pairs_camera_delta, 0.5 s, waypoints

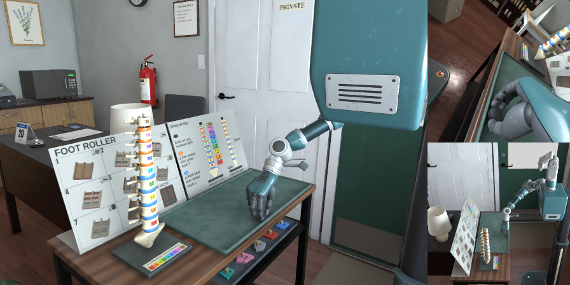R 161 235 1006, 0 96 27, -73 18 -66, 21, tips 15 27 125, 24 62 125, 6 64 126, -10 40 66, -21 39 60. Base. Camera 522, -1 -96 -27

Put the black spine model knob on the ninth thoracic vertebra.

position x=-1 y=-23 z=-6 grip=-17 thumb thumb_x=+1 thumb_y=+15 thumb_z=-4 index index_x=-1 index_y=-5 index_z=-1 middle middle_x=+0 middle_y=-7 middle_z=-3 ring ring_x=+0 ring_y=+0 ring_z=-5 little little_x=+1 little_y=+1 little_z=-5 | base forward=+0 left=+0 turn_left=+0.0
